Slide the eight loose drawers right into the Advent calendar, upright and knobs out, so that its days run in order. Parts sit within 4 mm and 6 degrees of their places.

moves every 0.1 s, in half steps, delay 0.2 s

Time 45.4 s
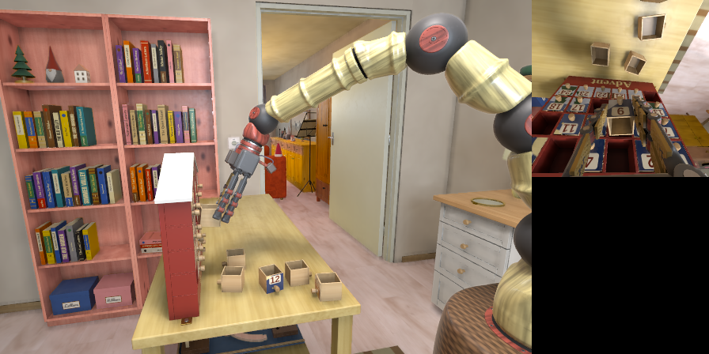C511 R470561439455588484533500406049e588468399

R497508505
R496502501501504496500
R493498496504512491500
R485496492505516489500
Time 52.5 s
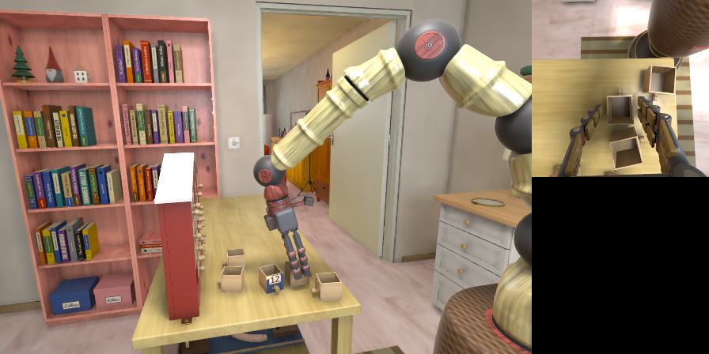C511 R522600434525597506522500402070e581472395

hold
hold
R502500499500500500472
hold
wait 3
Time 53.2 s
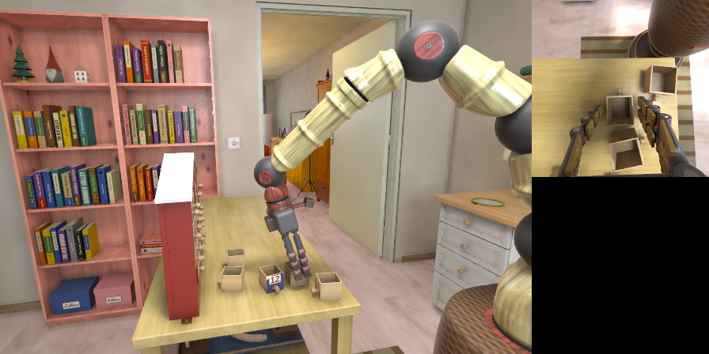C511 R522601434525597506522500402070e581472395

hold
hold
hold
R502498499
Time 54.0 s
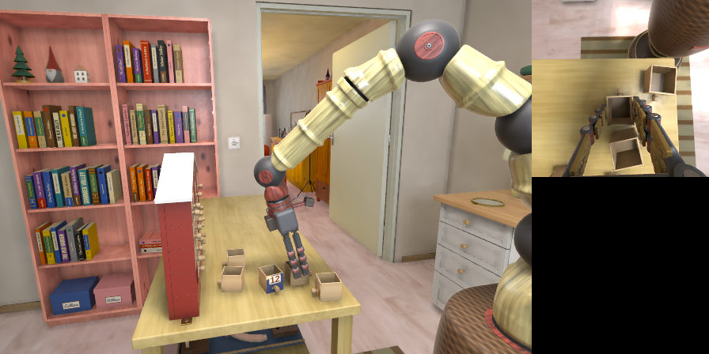C511 R522600434525597506522500402049e582472395

R497504538498458500500
R497520530500468500500
R498526516502482500500
R501522504
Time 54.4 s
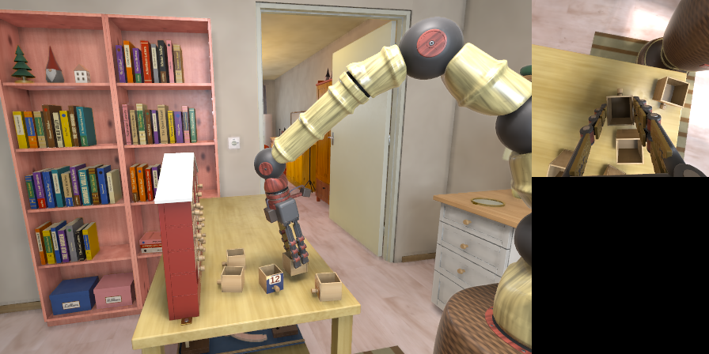C511 R521596441523597510544499410049e583471396

R502512499
R502504499
hold
hold
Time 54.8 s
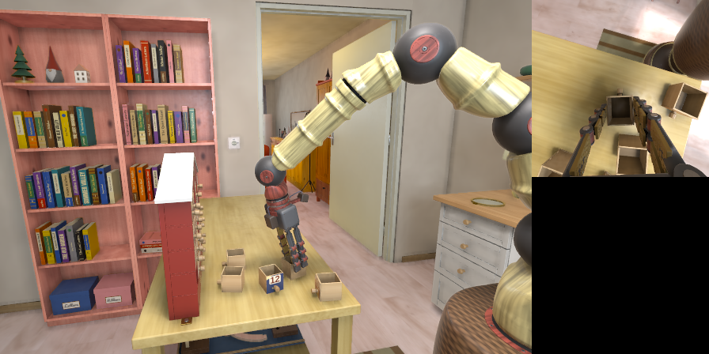C511 R520601443522597513551500414049e581473397

hold
R502502499500500500521
hold
hold
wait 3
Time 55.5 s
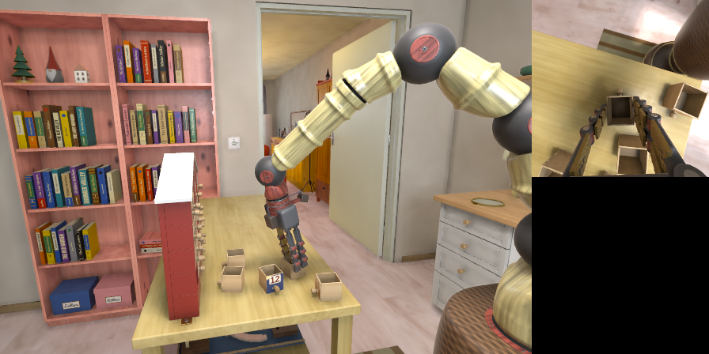C511 R520601443522597513551500414050e581473397

hold
hold
hold
R506502501499500504500
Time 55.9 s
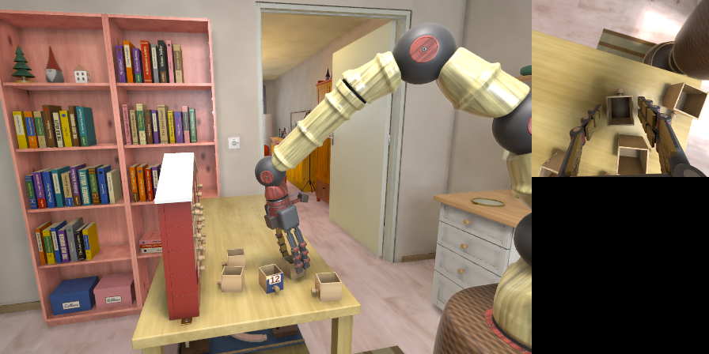C511 R521601443522597513550500414070e581473397

R511504505496500509500
R515504506487500521500
R514506503480500532500
R514506503476500539500
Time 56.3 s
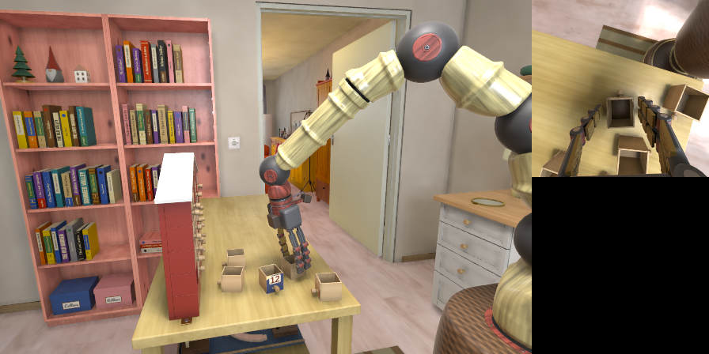C511 R522601444518598510551500414070e583472398

R514506503475500541500
R513506505475500541500
R513506505475500541500
R514506503475500541500
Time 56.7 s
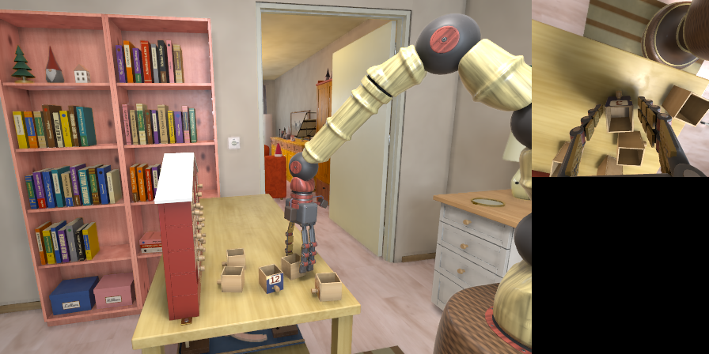C511 R524602445489599493551499414070e594468401

R514504503476500539500
R514504503479500534500
R511504505485500529500
R509504504489500520500
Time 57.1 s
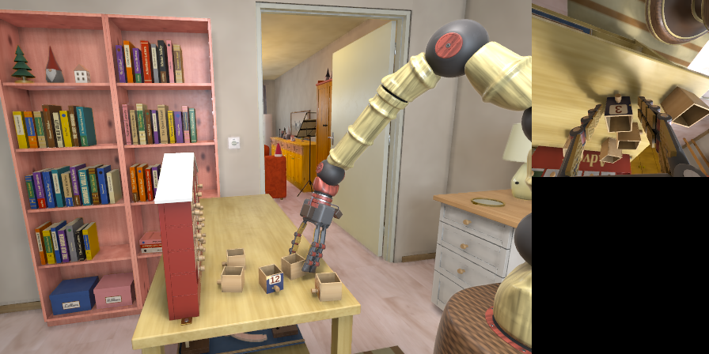C511 R526603446461589477551499414070e603469406

R508504502493500511500
R506502501
R504502499
hold
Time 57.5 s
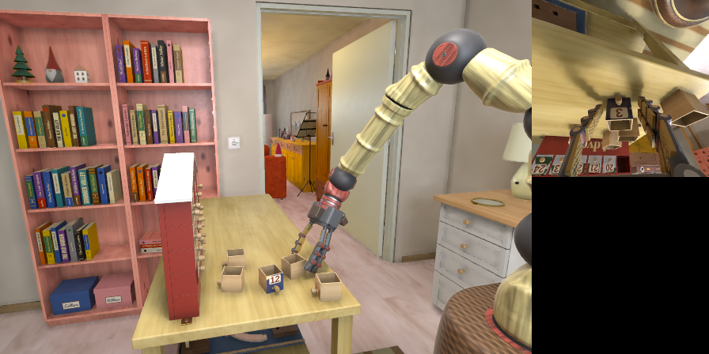C511 R528604448451582471551500414070e605472411

hold
R502500499500500500472
hold
hold
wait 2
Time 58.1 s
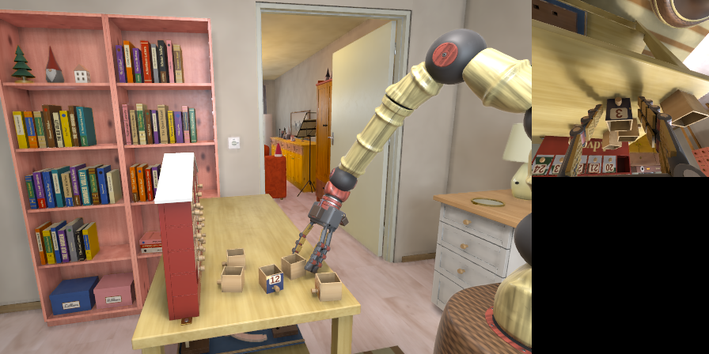C511 R528604448451582471551500414070e606472411

hold
hold
hold
R500498498
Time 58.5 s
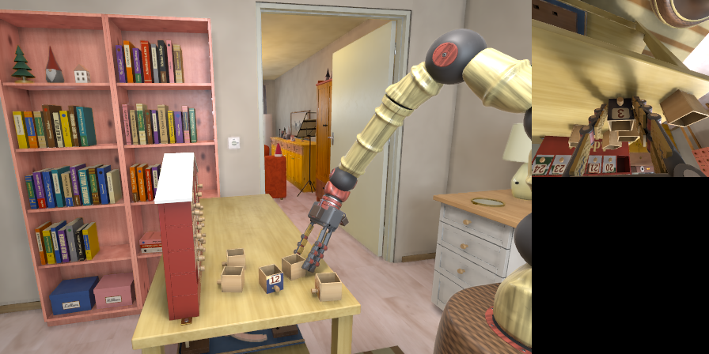C511 R528604448451582471551500414049e606472411

R500486498
R496470499500500500504
R480442497500502502500
R461420492
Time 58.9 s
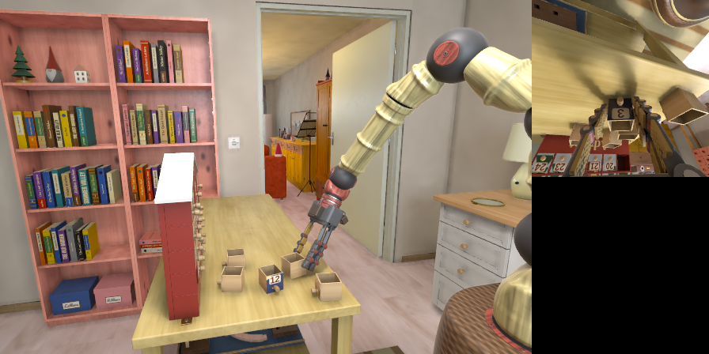C511 R528602448451582471551500414049e606471410

R438410491499506504500
R424412490496510507500
R417412488495512511500
R415412487495512511500
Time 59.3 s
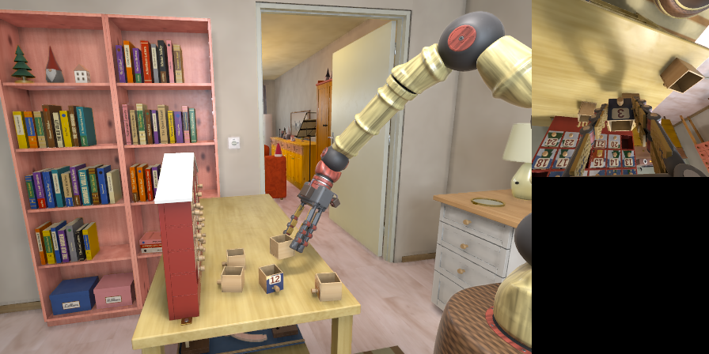C511 R518585446448581472548500412049e608466404

R415412487495514511500
R417412488495514511500
R417414488497512512500
R417418488498510510500
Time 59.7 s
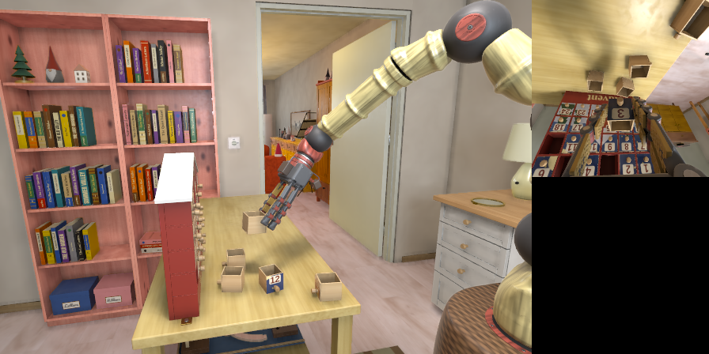C511 R499566443441576474539499408049e607463399

R427436488498506508500
R441454490
R459476492
R473488493
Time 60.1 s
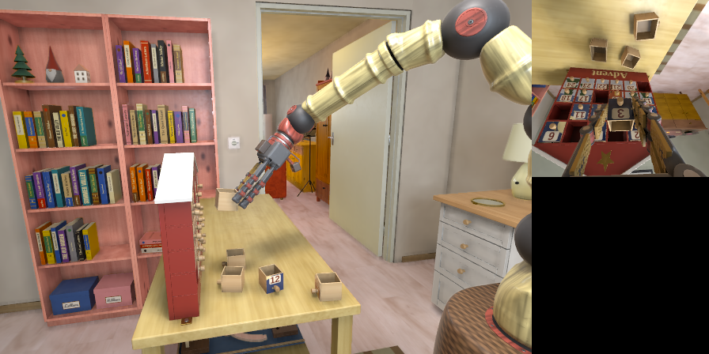C511 R482550441435573477534500406049e604462397

R486496497
R495498497
hold
hold
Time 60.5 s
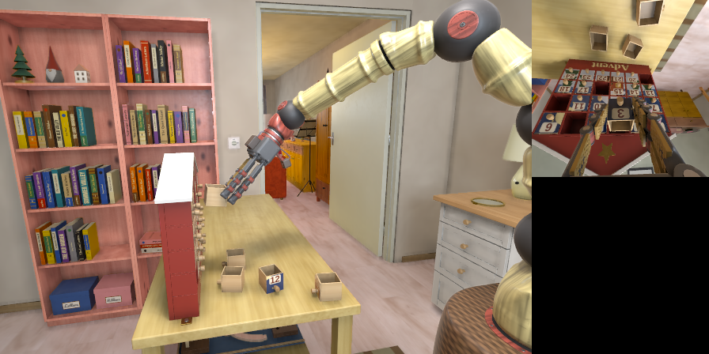C511 R476547440435572477534500406049e600463397

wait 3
R494500499
R486500497500498502500
R481500495
R481502495500498502500
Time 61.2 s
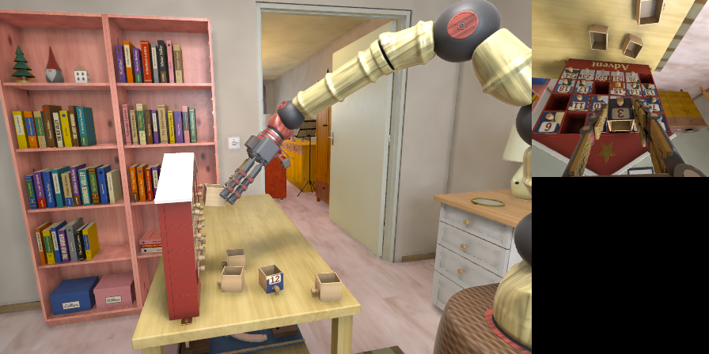C511 R475547440435572477534500406049e600463397

R484500496
R488500499
R493504504
R499510506
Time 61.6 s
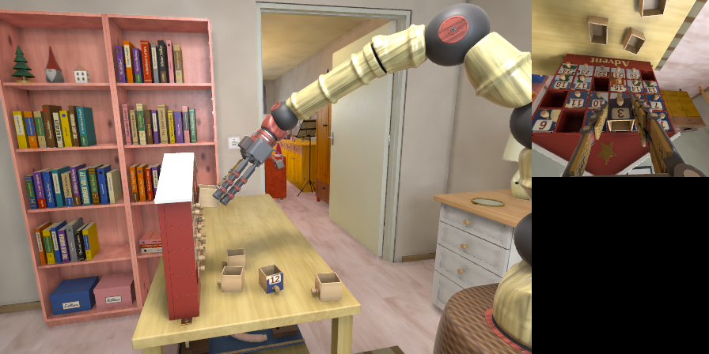C511 R471548439435572475535500406049e597464399

R498506501501504496500
R495498497504512491500
R487492493505516489500
R482490489505516489500
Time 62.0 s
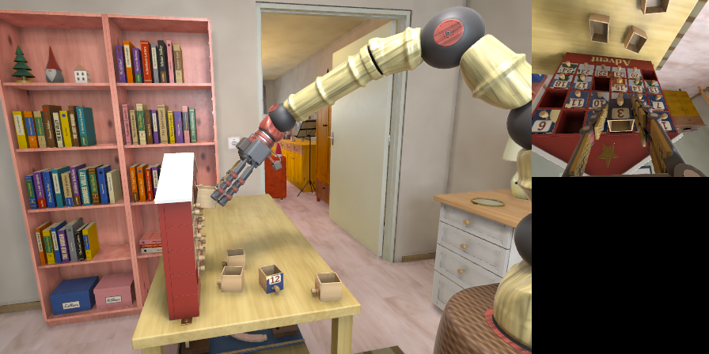C511 R469548440435572475535499406049e595465400

R478488490503514488500
R478490490503512488500
R477490492502510492500
R481492493501508496500
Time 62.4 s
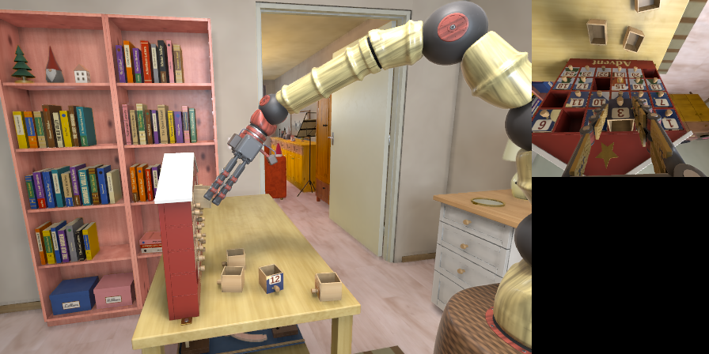C511 R466547437440579484525500403049e593464397

R489494495
hold
hold
hold
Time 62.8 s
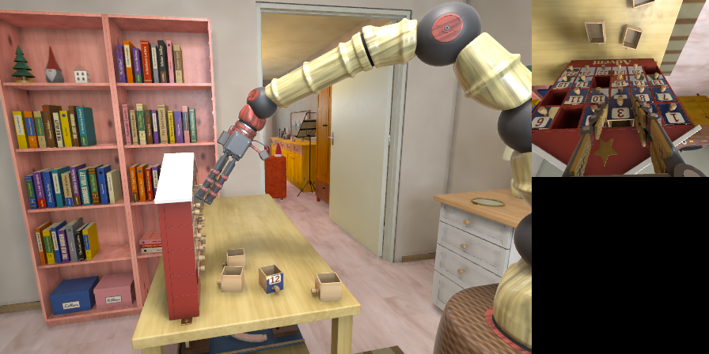C511 R462546436444582488521500402049e590465396

R504496501500502500521
hold
hold
hold
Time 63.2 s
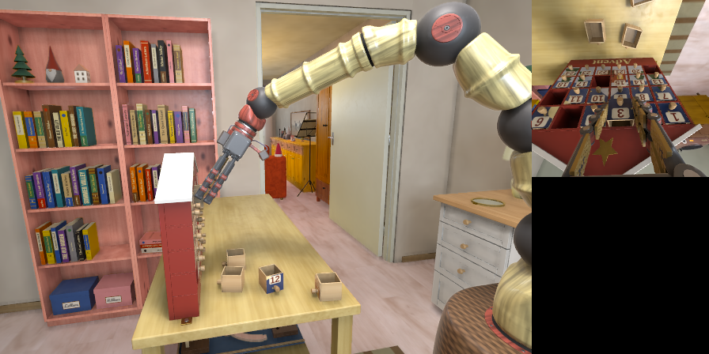C511 R462546436444582488520499402049e590465396

hold
hold
hold
hold
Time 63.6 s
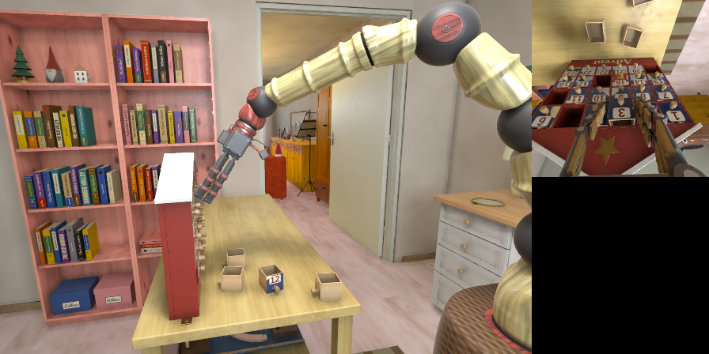C511 R462546436444582488520499402066e590465396

R509502498
R516502500
R530500505
R542498512
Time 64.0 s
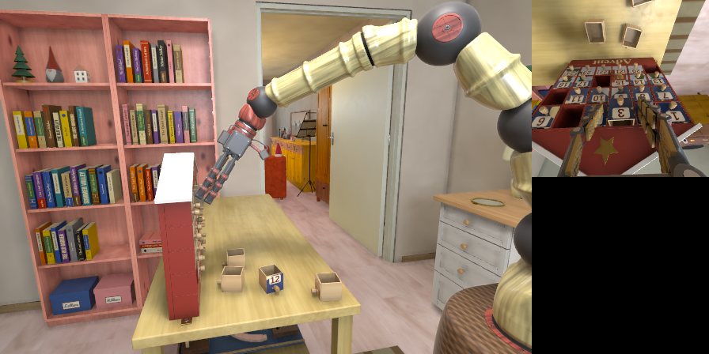C511 R462546436444582488520499402070e591464395

R537498524502502500500
R515494539
R487494536500502500500
R464498520
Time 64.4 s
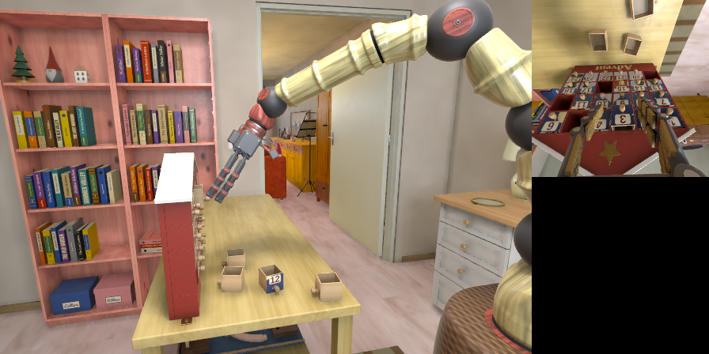C511 R469545439443581489519500402070e595463395

R460500503
R467498494
R477496492
R487498495
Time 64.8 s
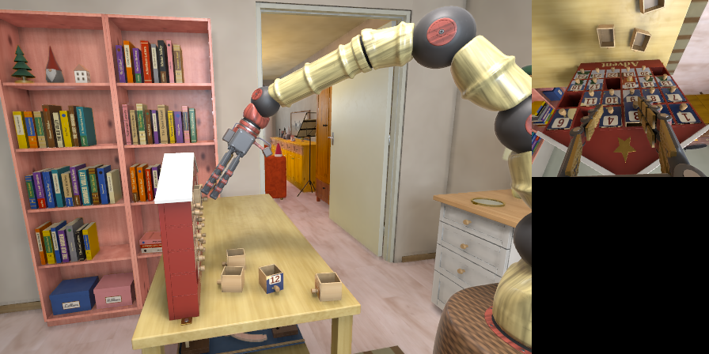C511 R463545444443582489518499402070e590466399

R495500497
hold
hold
R513500499
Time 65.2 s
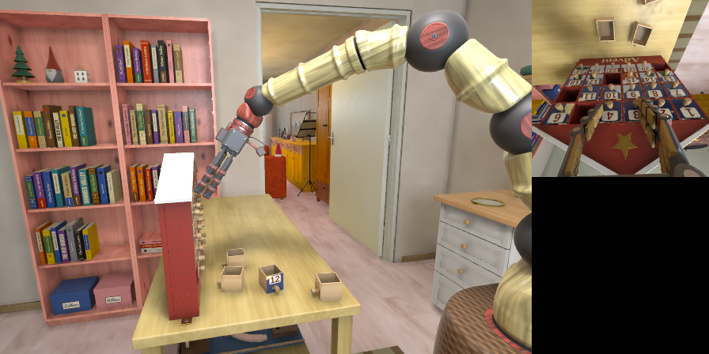C511 R460544444443582489519500402070e587467399

R532502497
R561516488500510498500
R580526476499520494500
R576536465498532489500
